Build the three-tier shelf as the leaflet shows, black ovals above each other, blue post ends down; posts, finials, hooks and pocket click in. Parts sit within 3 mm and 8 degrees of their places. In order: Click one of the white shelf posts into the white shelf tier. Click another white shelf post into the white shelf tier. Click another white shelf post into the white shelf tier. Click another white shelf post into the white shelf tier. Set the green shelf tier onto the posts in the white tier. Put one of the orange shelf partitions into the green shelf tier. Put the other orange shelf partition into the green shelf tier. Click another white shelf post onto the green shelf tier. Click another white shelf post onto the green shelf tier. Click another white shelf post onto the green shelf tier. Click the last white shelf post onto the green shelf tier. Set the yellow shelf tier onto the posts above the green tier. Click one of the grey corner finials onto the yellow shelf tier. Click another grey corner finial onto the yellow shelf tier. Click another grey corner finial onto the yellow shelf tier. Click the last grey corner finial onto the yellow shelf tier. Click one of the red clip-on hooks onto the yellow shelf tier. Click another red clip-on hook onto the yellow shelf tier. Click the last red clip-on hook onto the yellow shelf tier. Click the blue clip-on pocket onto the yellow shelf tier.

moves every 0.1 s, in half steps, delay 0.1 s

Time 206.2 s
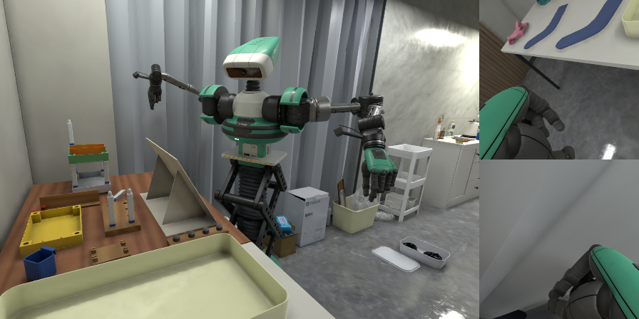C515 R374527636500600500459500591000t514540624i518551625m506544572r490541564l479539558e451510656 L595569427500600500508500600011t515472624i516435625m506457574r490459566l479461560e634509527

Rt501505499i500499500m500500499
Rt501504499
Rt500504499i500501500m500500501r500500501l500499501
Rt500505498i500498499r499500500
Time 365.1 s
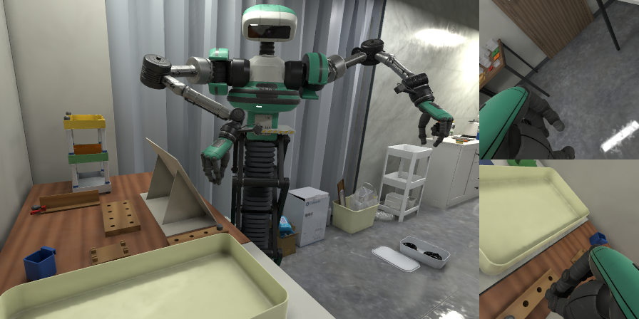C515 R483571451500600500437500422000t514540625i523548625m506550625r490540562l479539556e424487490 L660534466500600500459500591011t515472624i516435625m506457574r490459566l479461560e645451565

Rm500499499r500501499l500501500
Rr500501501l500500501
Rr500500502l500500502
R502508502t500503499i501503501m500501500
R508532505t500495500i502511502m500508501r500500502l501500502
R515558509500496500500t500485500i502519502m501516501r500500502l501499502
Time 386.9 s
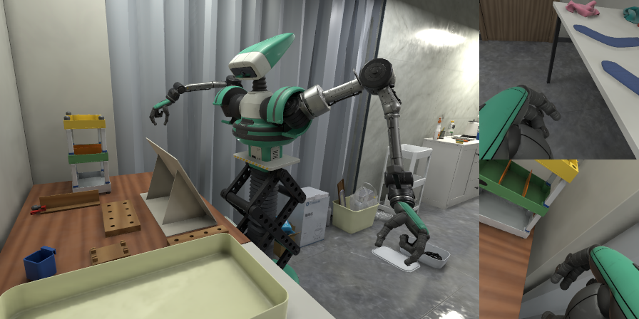C515 R393547619500600500401500483036t515521624i524573626m506573626r490540566l479539560e489490660 L594593392436572471449489585038t515490624i515417625m506456574r490459566l479461560e607485467

B499500432
B499501438
B499500444
B499500452
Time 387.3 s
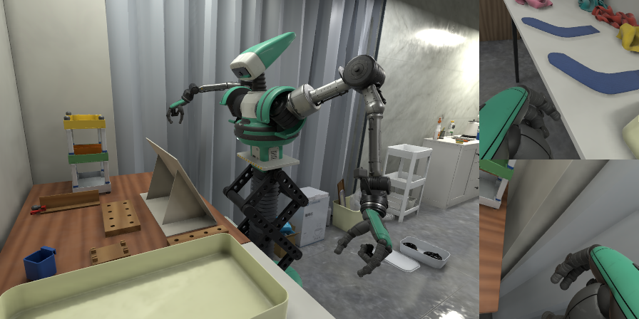C515 R406547641500600500400500500036t515521624i524573626m506573626r490540566l479539560e512490666 L566593383432572482464489593038t515490624i515417625m506456574r490459566l479461560e590485454

B499500460
B499500468
B499500476
B499500484
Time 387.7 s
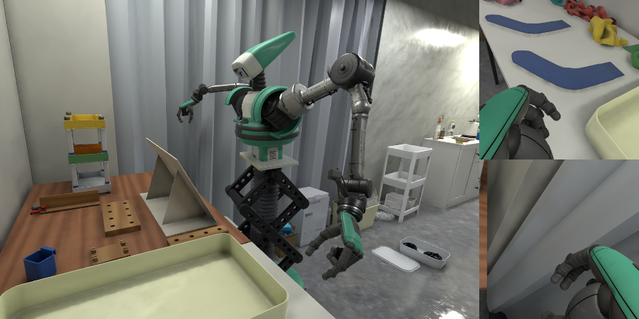C515 R419547656500600500401500513036t515521624i524573626m506573626r490540566l479539560e526490667 L545593380431572491476489596038t515490624i515417625m506456574r490459566l479461560e578485447

hold
B501500495
B501501490
B502502481
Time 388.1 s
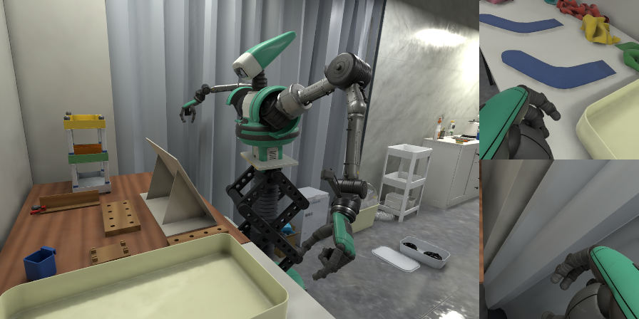C515 R422547659500600500401500515036t515521624i524573626m506573626r490540566l479539560e529490667 L540593379430571493479489597038t515490624i515417625m506456574r490459566l479461560e575485446

B502503473
B503503465
B503504457
B504505450
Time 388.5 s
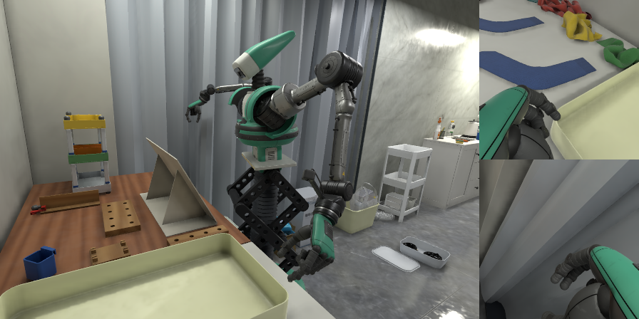C515 R429547665500600500402500522036t515521624i524573626m506573626r490540566l479539560e537490666 L528593378430571498485489598038t515490624i515417625m506456574r490459566l479461560e566485441

B505505443
B506505436
B506506430
B506507425
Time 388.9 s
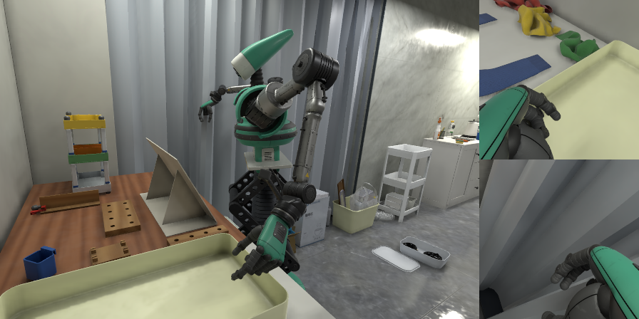C515 R449547678500600500408500539036t515521624i524573626m506573626r490540566l479539560e553490660 L494593378431571510503489599038t515490624i515417625m506456574r490459566l479461560e547485435

B507507421
B508508417
B508508414
B507508412
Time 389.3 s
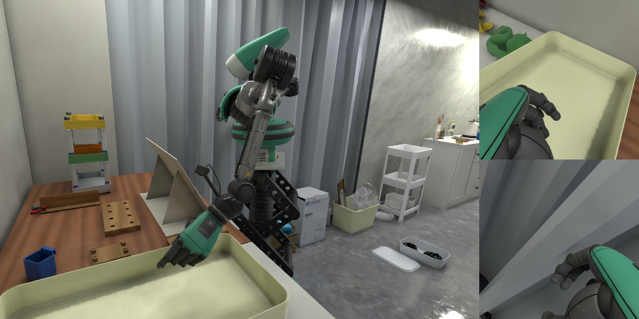C515 R477547689500600500419500559036t515521624i524573626m506573626r490540566l479539560e574490649 L454593386435571526525489596038t515490624i515417625m506456574r490459566l479461560e519485430

B507507410
B508508410
B508508411
B508508412
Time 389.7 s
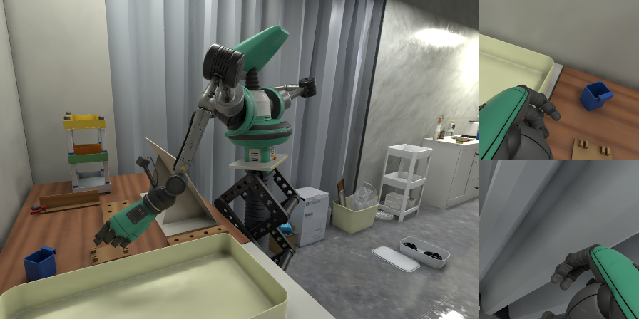C515 R510547694500600500437500577036t515521624i524573626m506573626r490540566l479539560e594490631 L413593406443571541549489587038t515490624i515417625m506456574r490459566l479461560e486485432

B507507414
B507508417
B507507421
B507507425
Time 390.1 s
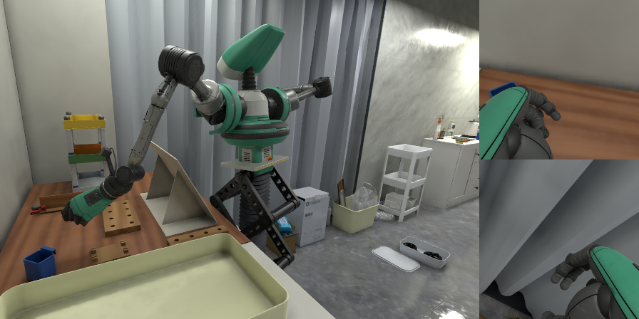C515 R538547691500600500454500589036t515521624i524573626m506573626r490540566l479539560e609490609 L382593431453572552566489575038t515490624i515417625m506456574r490459566l479461560e456485442

B506506431
B505506437
B505505443
B504505450
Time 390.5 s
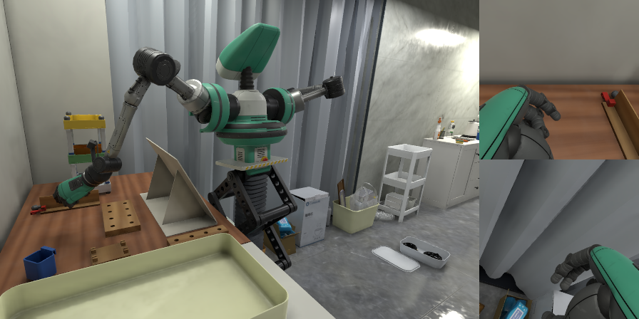C515 R566547682500600500475500597036t515521624i524573626m506573626r490540566l479539560e616490589 L357593462466572561580489558038t515490624i515417625m506456574r490459566l479461560e434485456

B504504457
B503503465
B502502473
B501502482
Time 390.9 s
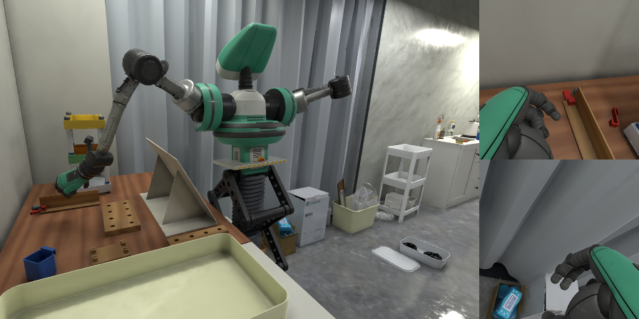C515 R579547676500600500485500599036t515521624i524573626m506573626r490540566l479539560e619490575 L347593479472571564586489550038t515490624i515417625m506456574r490459566l479461560e421485467

B501501490
hold
hold
hold
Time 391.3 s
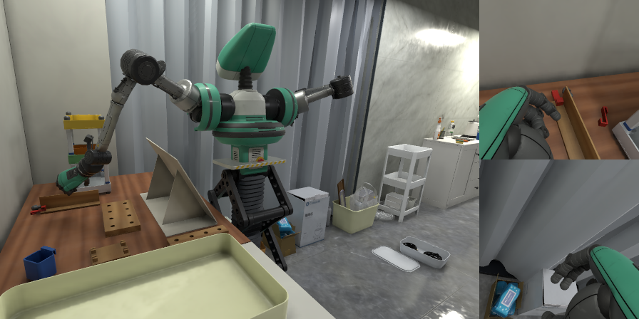C515 R583547673500600500489500599036t515521624i524573626m506573626r490540566l479539560e620490572 L345593485475571565588489547038t515490624i515417625m506456574r490459566l479461560e418485470

hold
L496502498
L478510494
L456520490
L434532486
